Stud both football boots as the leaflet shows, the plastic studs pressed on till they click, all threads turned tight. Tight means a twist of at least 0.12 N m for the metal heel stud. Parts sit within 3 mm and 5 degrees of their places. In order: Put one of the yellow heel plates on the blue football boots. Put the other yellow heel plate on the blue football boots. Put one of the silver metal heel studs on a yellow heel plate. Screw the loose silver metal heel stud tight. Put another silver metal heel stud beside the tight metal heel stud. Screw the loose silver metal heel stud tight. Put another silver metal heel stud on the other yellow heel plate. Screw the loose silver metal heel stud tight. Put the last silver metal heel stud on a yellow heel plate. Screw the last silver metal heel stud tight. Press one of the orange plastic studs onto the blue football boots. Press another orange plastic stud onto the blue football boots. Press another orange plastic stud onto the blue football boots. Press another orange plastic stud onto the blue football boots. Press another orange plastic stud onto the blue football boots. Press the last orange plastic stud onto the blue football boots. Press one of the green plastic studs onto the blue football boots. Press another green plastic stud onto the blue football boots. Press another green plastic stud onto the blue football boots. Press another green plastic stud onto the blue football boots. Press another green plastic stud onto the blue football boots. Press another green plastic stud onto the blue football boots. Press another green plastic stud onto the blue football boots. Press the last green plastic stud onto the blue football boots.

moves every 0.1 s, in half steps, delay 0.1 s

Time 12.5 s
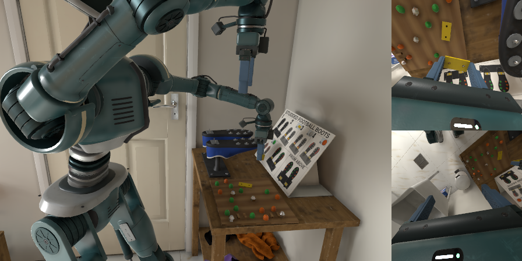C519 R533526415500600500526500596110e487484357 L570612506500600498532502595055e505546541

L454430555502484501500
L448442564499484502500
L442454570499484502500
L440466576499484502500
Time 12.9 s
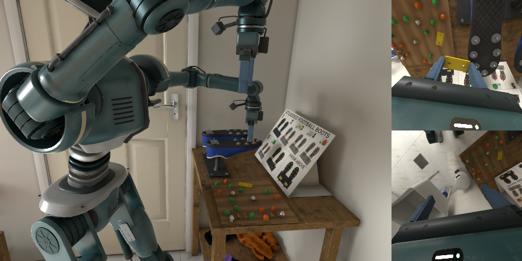C519 R533526415500600500526500596110e487484357 L559597519500600499520501598055e493537550

L437474579500484500500
L437482579500484500500
L435490579499484502500e420468518
L434496581499484502500e424472511
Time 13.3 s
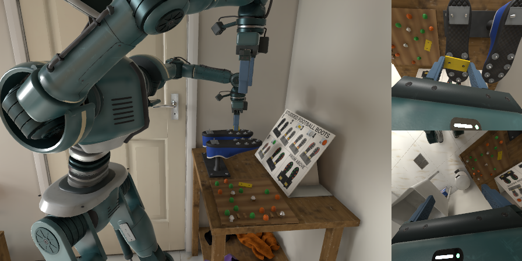C519 R533526415500600500526500596110e487484357 L545592536500600498507502600055e475528556

L436500581500484500500e423472506
L436504581502484501500
L437506579502484501500
L440512574500486500500
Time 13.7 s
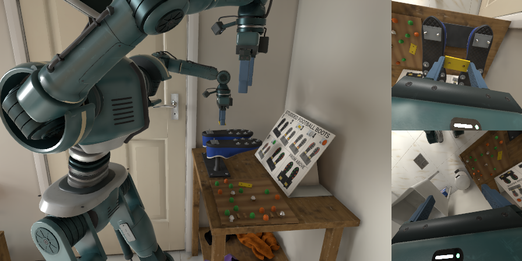C519 R533526415500600500526500596110e487484357 L530592554500600499495501600055e458522558

L445516567500488500500
L460520549500492500500
L476520532500494500500
L487514515
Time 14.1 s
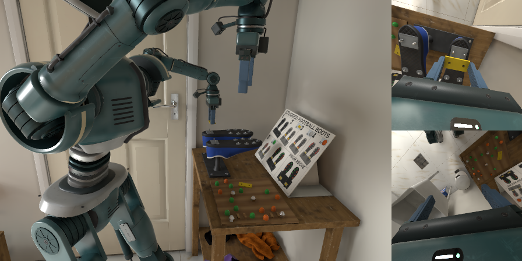C519 R533526415500600500526500596110e487484357 L520596566500600498487502599055e448518557

hold
hold
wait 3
L502500499
hold
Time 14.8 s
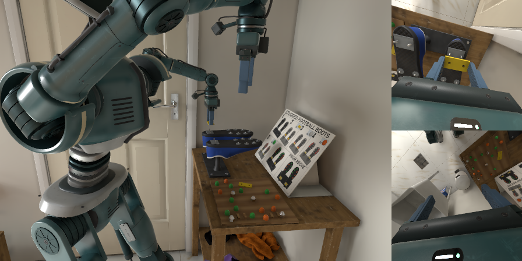C519 R533526415500600500526500596110e487484357 L519597567500600498486502599055e447518557

hold
hold
L498518499
L495536496
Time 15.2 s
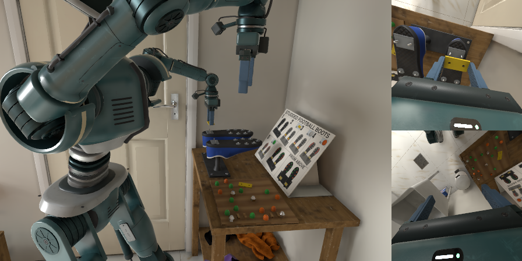C519 R533526415500600500526500596110e487484357 L519597567500600498486502599055e448518557

L497538497
L501534498
L500526500
L500520500
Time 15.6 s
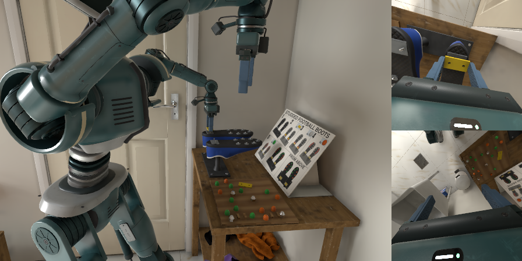C519 R533526415500600500526500596110e487484357 L518605567500600498486502599055e450519557

L500524500
L500530500499502502500
L500534500
L498538499
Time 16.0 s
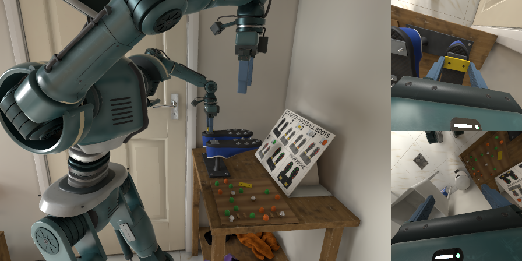C519 R532526414501600501526499596110e487484357 L518605567501600499487501599055e450519557

hold
L498530499
hold
hold
L498516499
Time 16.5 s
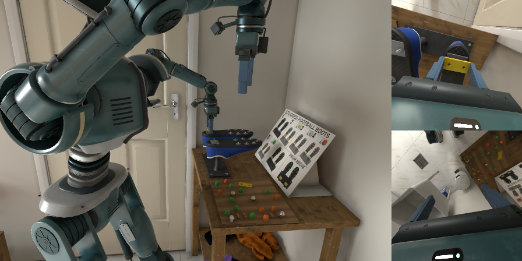C519 R532526414501600501526499596110e487484357 L518606567501600499487501599055e451519557

L498502499e496506501
L498476499
L500452500
L500450500
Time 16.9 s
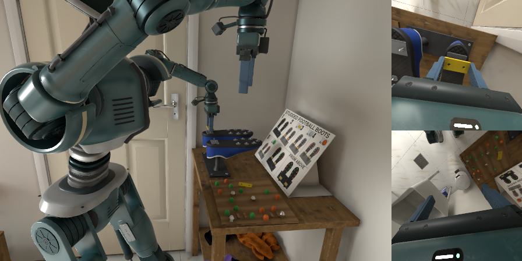C519 R533526415500600500526500596110e487484357 L518603567500600498487502599055e449520557

L500466500
L499484502
hold
hold
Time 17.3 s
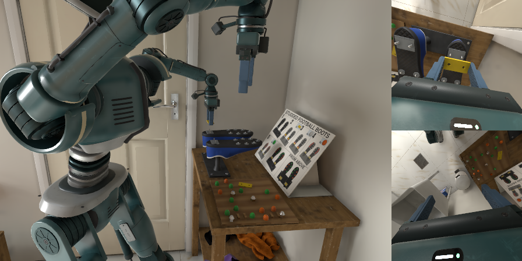C519 R533526415500600500526500596110e486484357 L518597567500600498487502599055e447518557

hold
L499506498
L499510498
L496516499
L496522499
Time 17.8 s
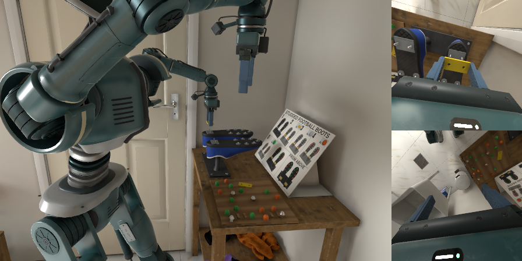C519 R533526415500600500526500596110e487484357 L518598567500600498487502599055e447518557

L497518497
L499512498
L500520500
L499528502
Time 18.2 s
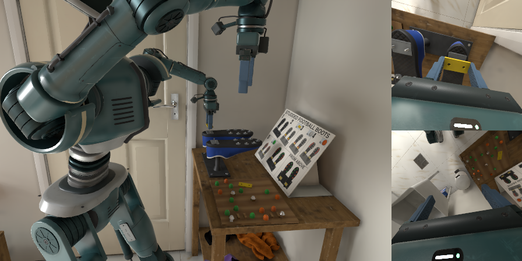C519 R533526415500600500526500596110e487484357 L517602566500600498487502599055e448519557

L500526500
L500522500
L500516500
L500518500
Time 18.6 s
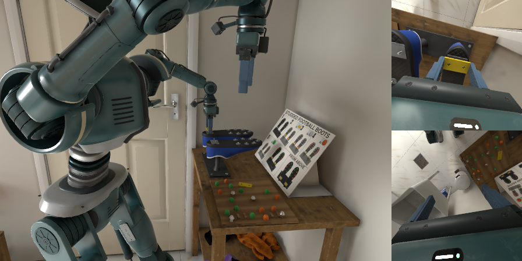C519 R533526415500600500526499596110e487484357 L517606566501600499487501599055e450519557

L500522500
L498526499
L498528499
hold
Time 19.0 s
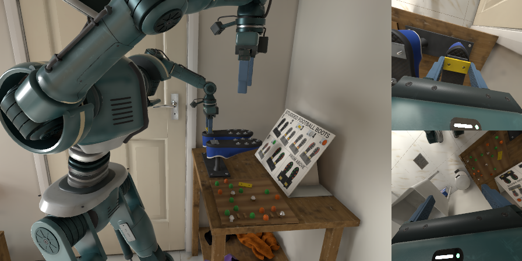C519 R532526414501600501526499596110e487484357 L517607566502600499487501599055e450519557

hold
hold
L500514500
L500500500
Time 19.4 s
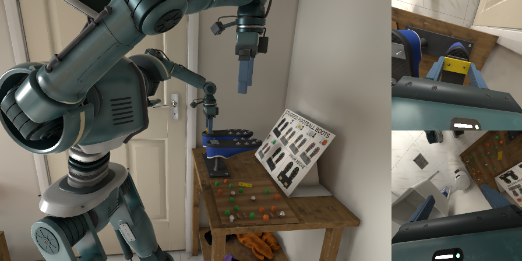C519 R532526414500600501526499596110e487484357 L517607566502600499487501599055e450519557

L500474500
L500448500e484494497
L498448499e484496497
L498466499e488500498
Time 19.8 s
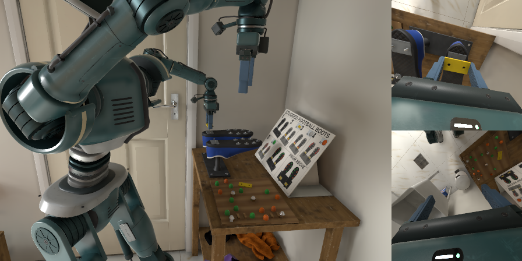C519 R533526415500600500526500596110e487484357 L517600566500600498487502599055e448519557

L500486500e498498499
Le500498500
hold
hold
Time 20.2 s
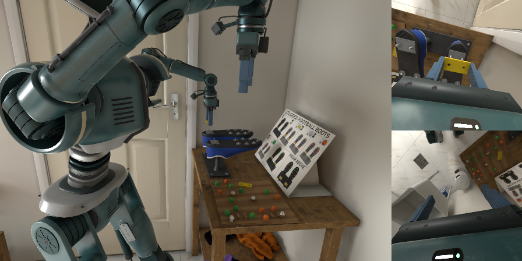C519 R533526415500600500526500596110e487484357 L517597566500600498487502599055e446518556

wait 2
L502500501501500502500
L502500501502500509500
L504502499500500515500
L505504497500500513500e533494501
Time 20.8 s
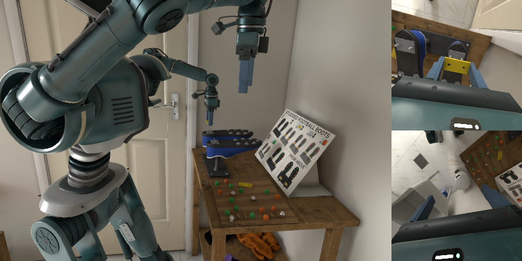C519 R533526415500600500526500596110e487484357 L518597566496600499487501599055e448518557

L502502499500500506500
L498500499
hold
R500500500
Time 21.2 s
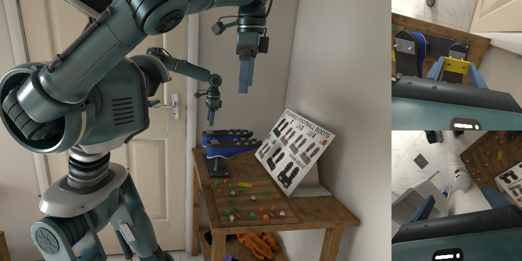C519 R533526415500600500526500596110e486484357 L518597566491600499487500599055e452518557

L500504500
L500518500
L500532500
L500536500
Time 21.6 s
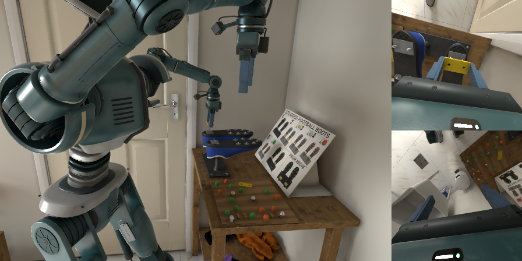C519 R533526415500600500526500596110e486484357 L518600566491600499487500599055e452518557

L500534500
L500528500
L500520500
L500514500
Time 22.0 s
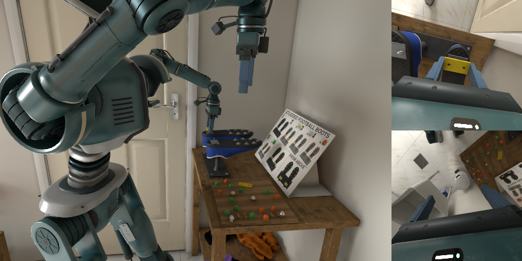C519 R533526415500600500526500596110e486484357 L518607566491600499487500599055e455519557

L500512500
L498510499
L498508499
hold
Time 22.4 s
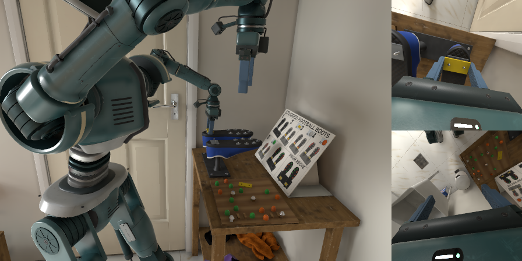C519 R533526414500600500526499596110e487484357 L518608566492600499487500599055e456519557

hold
L498506499
L498502499499500502511
hold
L499502502
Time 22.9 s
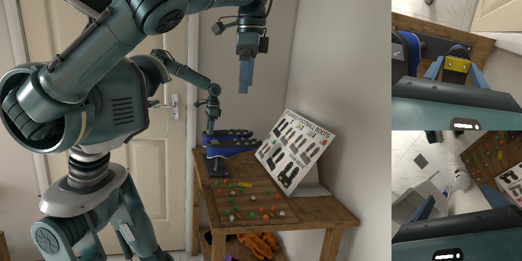C519 R533526415500600500526500596110e487484357 L518608566491600499487499599065e456519557

hold
L499500504498500499500
L501482502500500492500
L506462500503500482500
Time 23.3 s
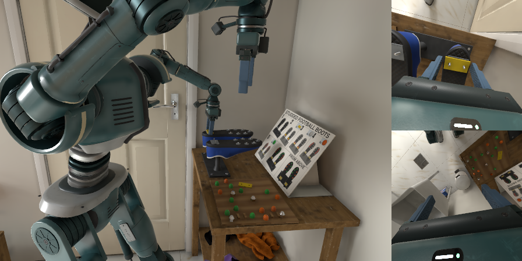C519 R533526415500600500526500596110e487484357 L518608566492600499487500599066e456519557

L514442481502496486500
L520432462499490496500
L532436443498484499500e504502501
L538444430500478500500e518510503
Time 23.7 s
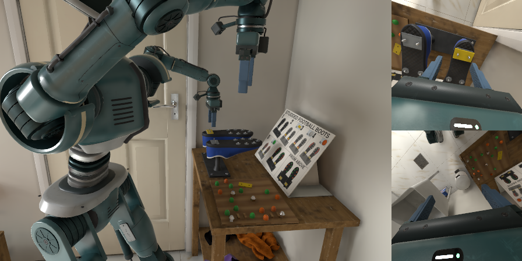C519 R533526415500600500526500596110e486484357 L521595560500600500482500598066e450516556

L542456423499472502500
L543468417499468502500
L547482414500468500500
L547494412498468499500
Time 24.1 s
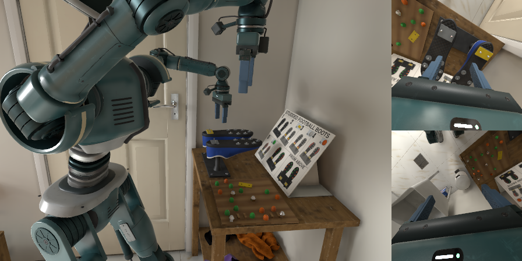C519 R533526415500600500526500596110e486484357 L531586543500600501461499592066e457519557

L547506412498466499500
L547518414500466500500
L546530416500466500500
L543540419498466499500
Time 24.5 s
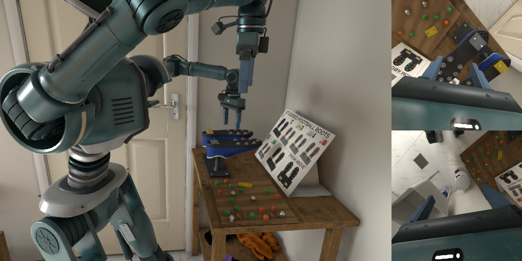C519 R533526415500600500526500596110e486484357 L542588524500600501439500579066e472526557

L539552426498466499500
L537562432500466500500
L533574439500466500500
L528580448498466499500
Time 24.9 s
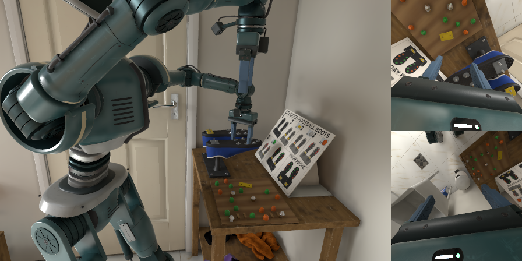C519 R533526415500600500526500596110e486484357 L550598509500600500423500564066e488537552

L523588459498466499500e542534473
L518592468500468500500e535536473
L515590477500472500500
L508586486500476500500
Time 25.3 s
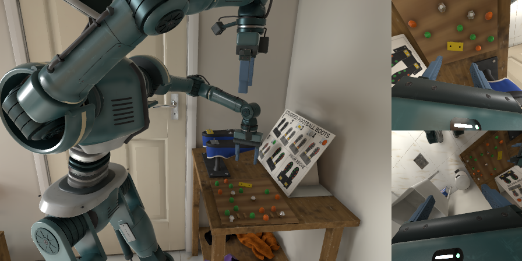C519 R533526415500600500526500596110e486484357 L555618499500600500409500542066e498546546

L504568493501482498500
L501548496501486498500
L500524500
hold
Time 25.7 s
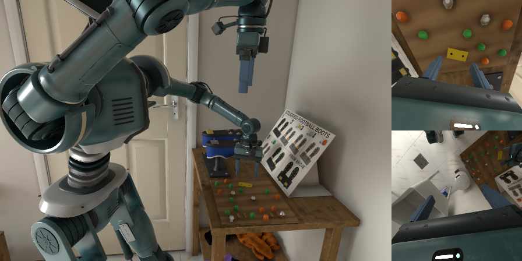C519 R533526415500600500526500596110e486484357 L556634497500600500404500527066e501553542

hold
L500500500
L500504500
L499518498
L498532493
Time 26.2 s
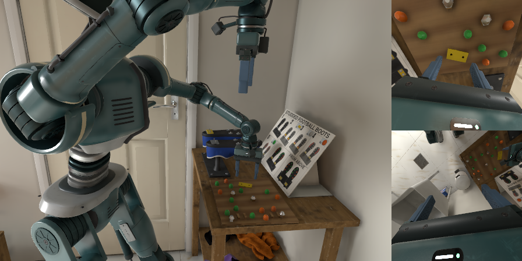C519 R533526415500600500526500596110e486484357 L556634497500600500404500527066e501553542

L499538496
L501536498
L500526500
L500514500
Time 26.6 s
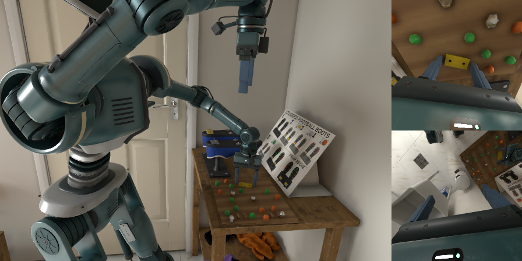C519 R533526415500600500526500596110e486484357 L556643496500600500404500528066e502557540

hold
hold
L500500500500500500460
L500500500500500500460
L500500500500500500460
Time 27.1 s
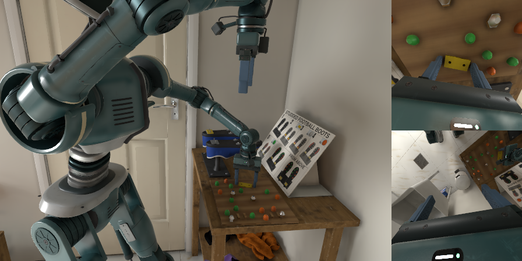C519 R533526415500600500526500596110e486484357 L556644496500600500404500528064e502558539

L500500500498500499460
L500500500498500499490
L500500500500500500490
L500500500500500500490
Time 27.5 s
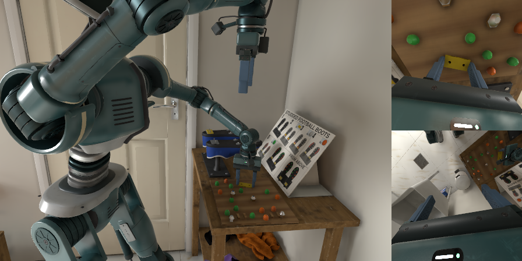C519 R533526415500600500526500596110e486484357 L556644496500600500404500527055e502557539

hold
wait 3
L500482500
L500460500
L497438503500506500500
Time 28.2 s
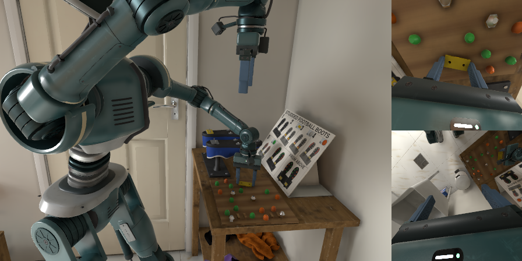C519 R533526415500600500526500596110e486484357 L556641496500600500404501528055e502557540

L494422507502516501500
L488412513502524501500
L482408518499532502500
L476410524499540502500
